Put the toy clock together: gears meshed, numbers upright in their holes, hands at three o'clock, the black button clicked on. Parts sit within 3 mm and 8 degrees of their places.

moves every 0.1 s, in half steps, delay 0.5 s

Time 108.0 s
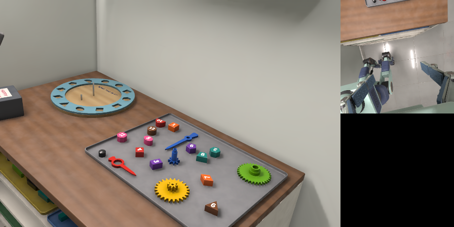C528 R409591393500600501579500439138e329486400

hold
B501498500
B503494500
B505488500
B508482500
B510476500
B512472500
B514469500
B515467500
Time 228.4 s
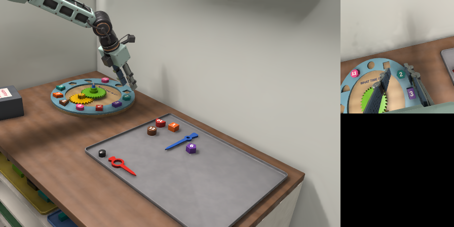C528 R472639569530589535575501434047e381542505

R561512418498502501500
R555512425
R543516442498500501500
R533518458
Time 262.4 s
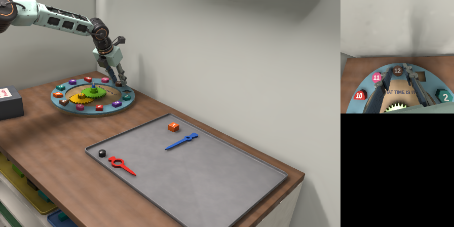C528 R456649602523587544588502452039e378566514

R561486414500504500500
R563492413498504501500
R562494411498506501500
R561496409500506500500e532482474
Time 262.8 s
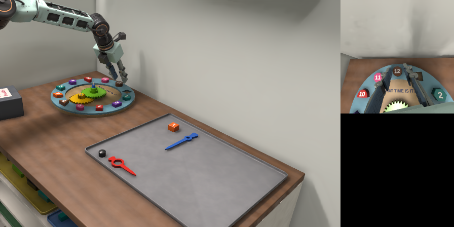C528 R457644601523587544587502451039e377562514

R562498411499506498500
R565502408497506499500
R565502408500504500500
R565502408500504500500
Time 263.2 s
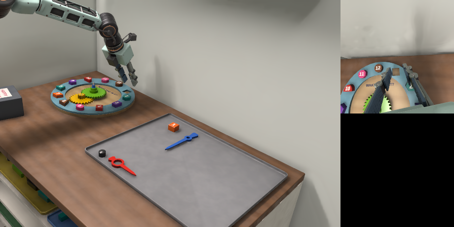C528 R470640583524587543586501449039e381553509

R564504410500506500500e540508463
R561506414500506500500e538514464
R564510410499506498500
R562512411499506498500
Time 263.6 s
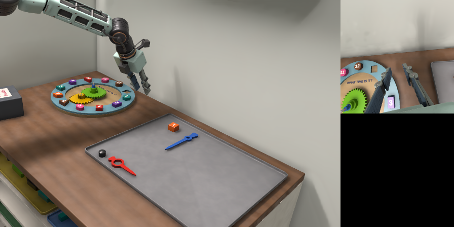C528 R484640563527587542583501445039e389549502

R556514418500504500500
R549514430500504500500
R534518451
R520514473
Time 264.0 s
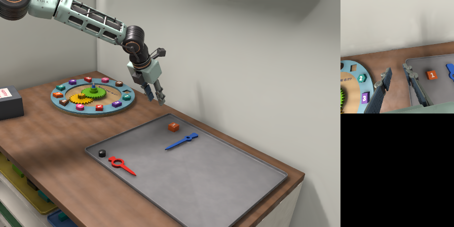C528 R499640543528587541581501442039e398551493

R508508489
hold
hold
hold
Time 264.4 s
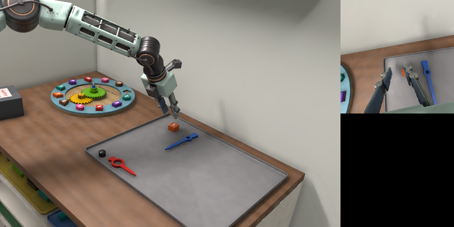C528 R511643525530587540579501439039e408556483

R500508500502502499500
R500518500
R500524500500500500500
R502524499
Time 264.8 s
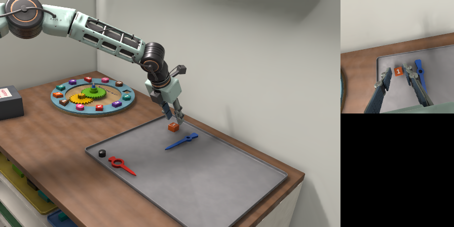C528 R514645522530587540579501439039e410558481

R499518498
R500508500
hold
hold
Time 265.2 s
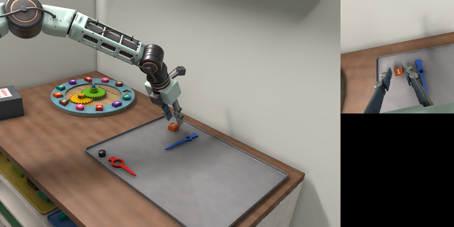C528 R514647522531586540578501438039e410559481

hold
R499500498500500500461
hold
R500500500
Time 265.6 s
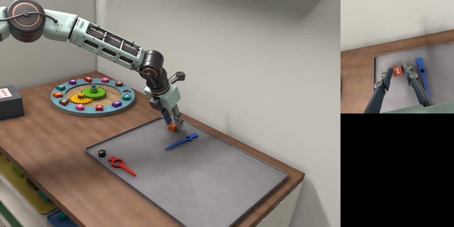C528 R514651522531586540579501438039e411561480

hold
hold
hold
hold
hold
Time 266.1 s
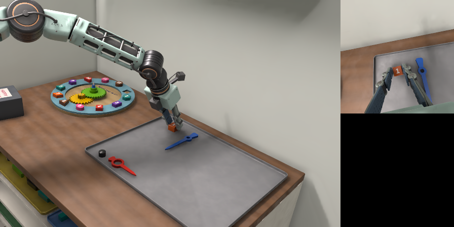C528 R514651522531586540578501438028e411561480

R496484506
R490468516e484480518
R473462537
R459470559
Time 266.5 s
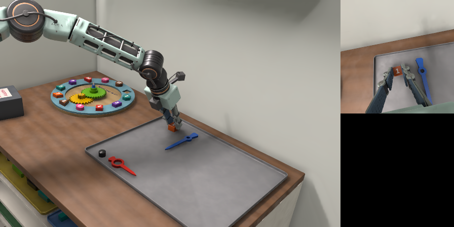C528 R514651522531586540578501438027e411561480

R449474575498502501500
R441478581
R440480584500502500500
R440484584500502500500
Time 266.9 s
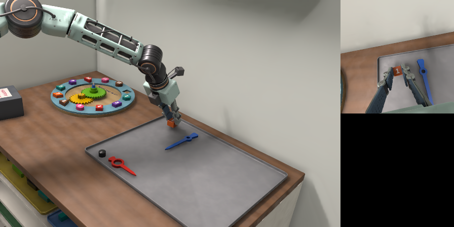C528 R512646524531586540579501438027e409558482

R441488585e449492546
R439490586e449500546
R441492585500502500500
R441494585
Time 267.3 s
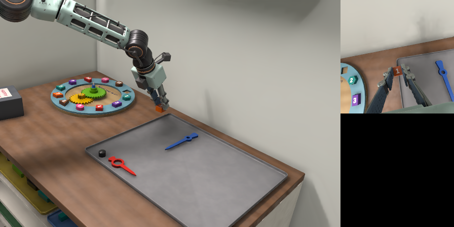C528 R500641541531587539578500437027e400551492

R439498586
R439502586500502500500
R445508579
R453512569
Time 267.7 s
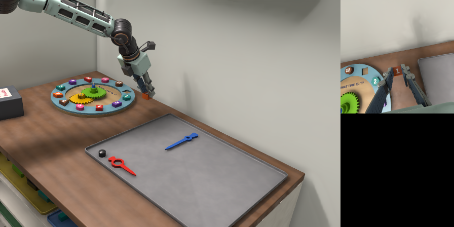C528 R485638562532587539577501436027e386548504

R465520552
R478522533
R490516516503500501500
hold
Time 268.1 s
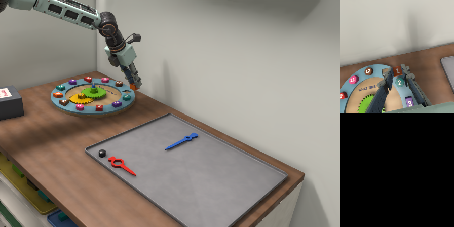C528 R473638578532587538576500435027e379550509

hold
hold
hold
hold
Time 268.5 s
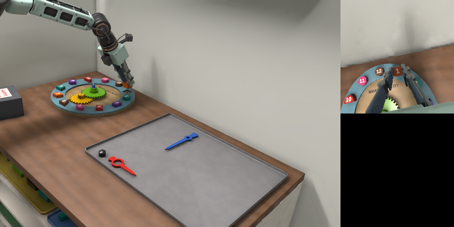C528 R466643588532587538576501435027e374555514

R499514498498500501500e496516506
R499526498e501522506
R501526502
R500516500
R500514500
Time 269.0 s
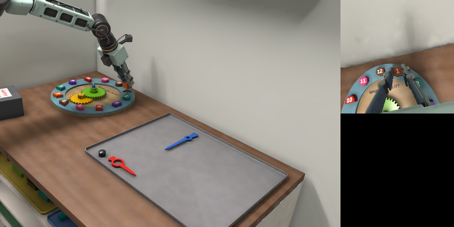C528 R466643588532587539576501435027e374555514

R500512500
R500508500
hold
hold
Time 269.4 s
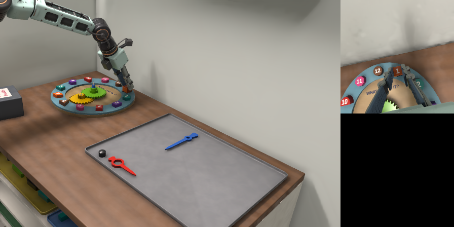C528 R466647588532587538576501435027e375559514

R500500500498500501510
R500500500498500501508
hold
hold
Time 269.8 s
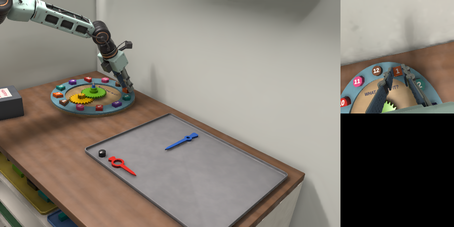C528 R466649588532587538576501435027e375560514

R500490500
R500470500
R500458480502508504500
R501460446503520512500
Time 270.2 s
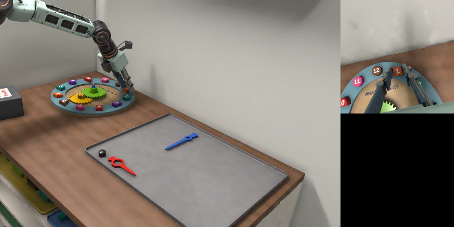C528 R466649588531587538576501435035e375560514

R503468417502528519500
R505478398501534522500
R506486391499536522465e499458483
R505490389499538522500e501466484
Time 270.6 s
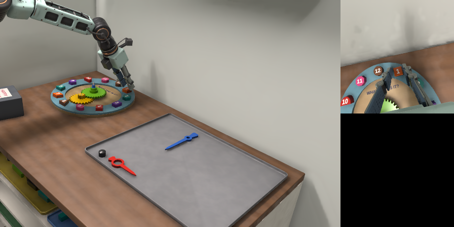C528 R466645588531587538575501434035e375558514

R504494392499540522500e505470482
R504494387499540521500e509474482
R505496389499540521500
R505498389497540521500
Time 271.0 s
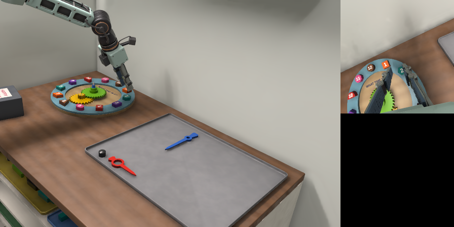C528 R467639568527590533558512419035e373546511

R507498388496542520500
R505498389495542518500
R503500390495540518500e520498486
R505500389494540516500
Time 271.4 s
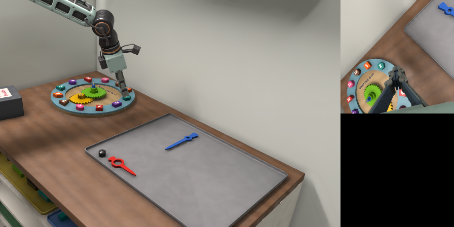C528 R468637545522594526530519406000e374538507

R506502391494542516500
R505502389493542514500
R503504390493542512500
R503506390493542512500e532514483
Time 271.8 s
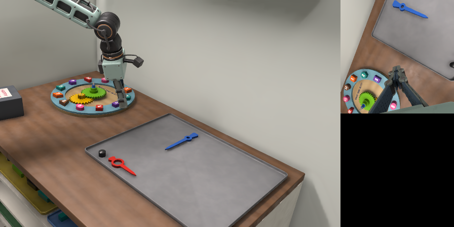C528 R470636520515597518496519402000e378534502

R505508394493540512500e534522484
R505512403492538511500
R503512417491532509500
R502514439494522505500
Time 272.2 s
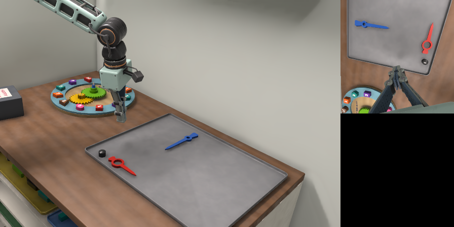C528 R471637493508599510460512409000e385534497

R503514465496514502500
R502508486
R501500497498500501500
hold
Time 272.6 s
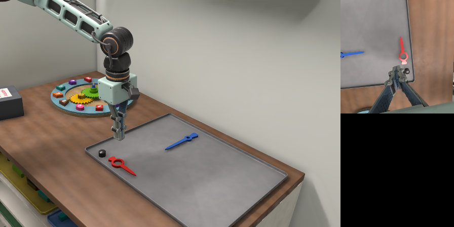C528 R472639473502600504437504422000e391538494

hold
R498528501
R498552501
R500550500
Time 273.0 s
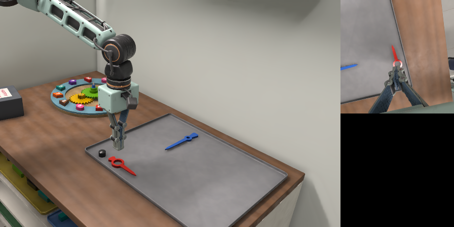C528 R473641466500600501430501428000e394540492

R500534500
R500524500e503520507
R500518500e501514506
R500512500
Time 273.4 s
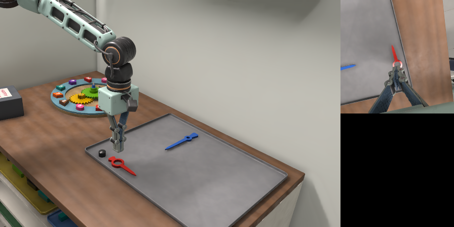C528 R472645466500600501431501428000e395541492

R500508500
R504504505
R506504508
R510504511
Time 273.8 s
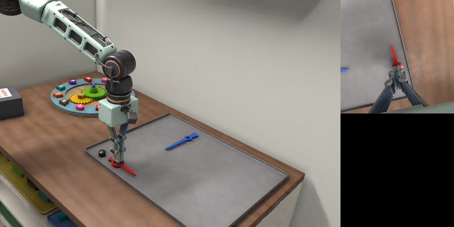C528 R473652466500600501431500428000e397546493

R513504514
R514504516
R510504513
R506504508
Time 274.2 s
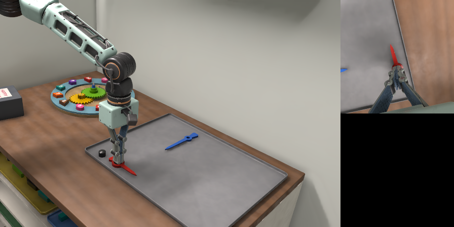C528 R473653467500600501431501428000e397547493

R502502504
R501492502
R501482502500498500540
R499474498499500498540
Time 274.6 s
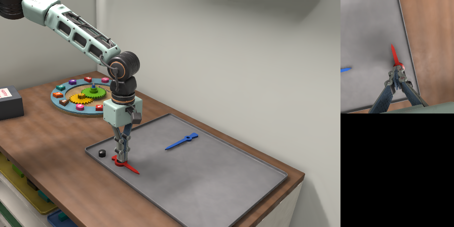C528 R476653470500600501431501428000e398549493

R497476499500500500540
R499482498500500500540
R501490497500500500540
R499496498500500500540
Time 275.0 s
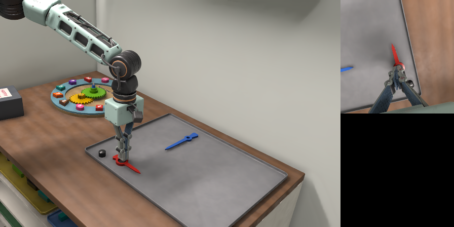C528 R476652470500600501431501428000e398549493

R499498498498500501540
R500500500498500501530
hold
hold
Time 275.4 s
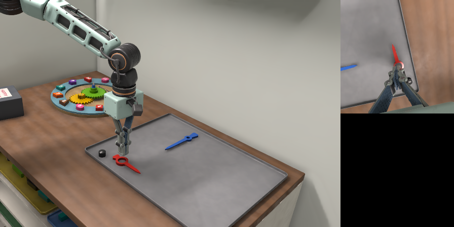C528 R476647470501600501431501428000e397545493

hold
R498510496502500499500
R497522495502498499500
R497528495
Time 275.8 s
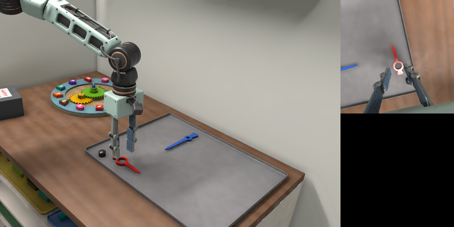C528 R476647470500600500431500428047e397545493

R498528501e504518505
R499520503e503516505
R501510502
hold
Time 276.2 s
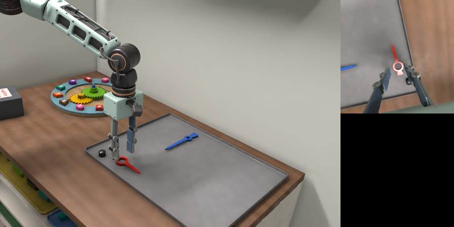C528 R476649470501600501431501428047e397545493

hold
R500500500500500500460
R500500500500500500460
R500500500500500500460
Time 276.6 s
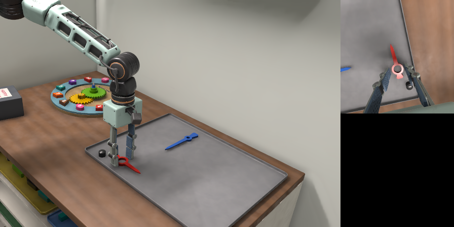C528 R475654469501600501432501427047e398548493

R500500500500500500462
hold
hold
hold
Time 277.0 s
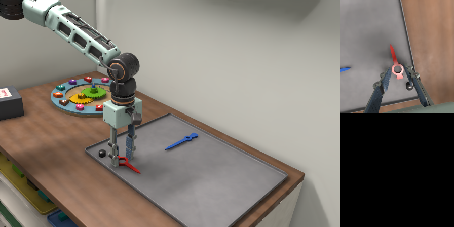C528 R475654469501600501432501427041e398549493

hold
R496482506
R492466517
R485460543502500499500
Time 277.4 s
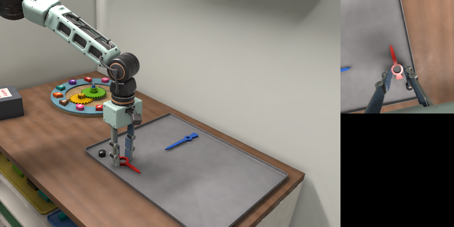C528 R475654469501600501432501427037e398549493

R476462567
R469462583502498499500e449478537
R466464591504498498500
R464468597504498498500
R465470594
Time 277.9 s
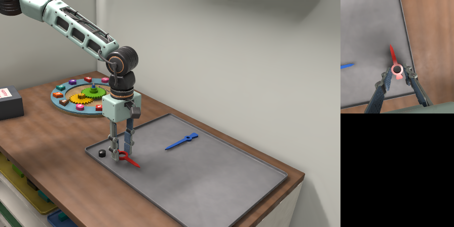C528 R474649472501600501432501427037e396546494

R466472596502498499500
R465474599504498498500e448492527
R464476597504498498500e448498527
R462478598504498498500
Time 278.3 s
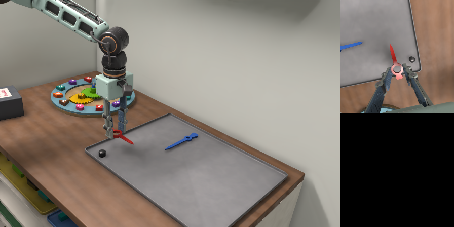C528 R467641491503600503432504427037e385541501

R464480597504500498500
R464480597504500498500
R463482599503498496500
R463486599503498496500e465512519
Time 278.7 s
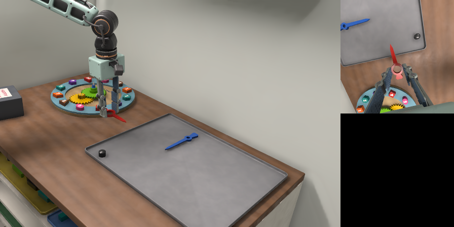C528 R459635512504600505433506426037e374537507

R464488597504498498500e471518518
R463490599505498497500e477518517
R463494599505498497500e481518516
R463502599504498498500e487526515
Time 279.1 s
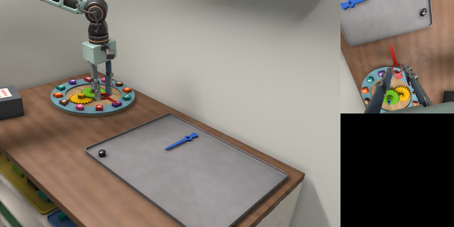C528 R450630534505600507434509425037e364537511

R467512593504498498500e493530514
R471522580504498498500e494532512
R479530554e498528510
R489532532504500498500e500522509
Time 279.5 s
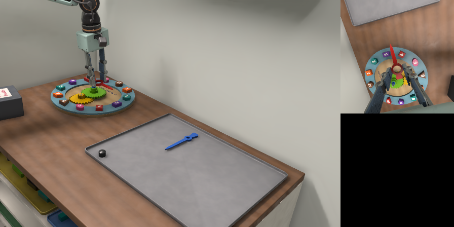C528 R442628556507599509435512425037e358540515

R497522512
hold
hold
hold
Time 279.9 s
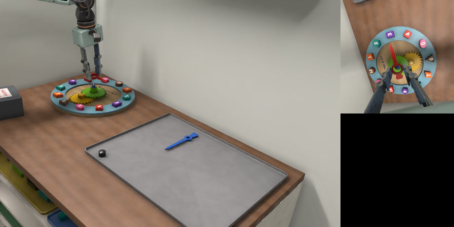C528 R434631574508599511437513424037e356547518

R500514500
R500526500
R502534499
R499530498501500502500
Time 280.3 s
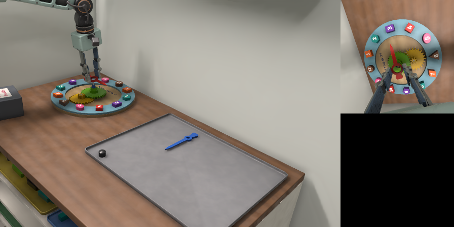C528 R433635577509599512436515424037e356550519

R499522498
R502512499500500500500
R504506503
R505502506498500501500
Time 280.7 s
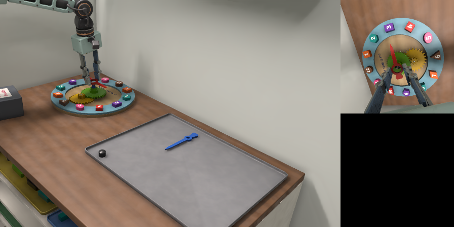C528 R433639577509599512436515424037e356551520

R505502506494500505500
R505504506489500510500
R505506506488500512500
R504508503491500509500
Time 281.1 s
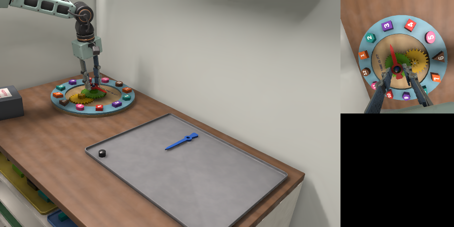C528 R433643577508599512436515424037e357553520

R500510500497498504500
R500508500
R500504500500500500500
hold
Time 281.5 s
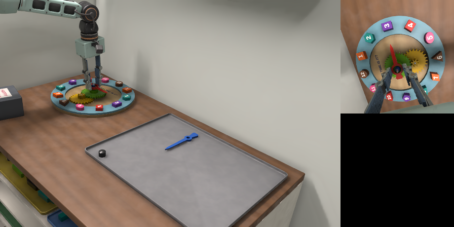C528 R434644578501600503436503424037e368561518

hold
hold
R500500500500500500510
R500500500500500500508
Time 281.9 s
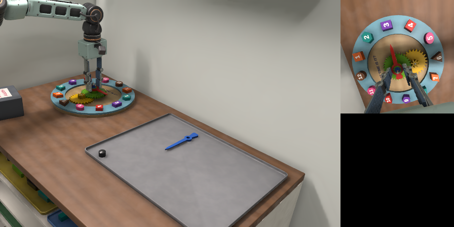C528 R434645578500600502436501423037e370563517

hold
hold
R500490500
R500470500
R500458500500500500490
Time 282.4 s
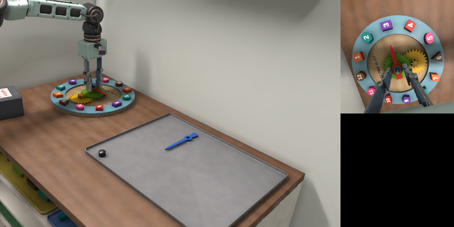C528 R434645578500600502436501423041e370564517

R498454501
R500466500
R499484498
hold
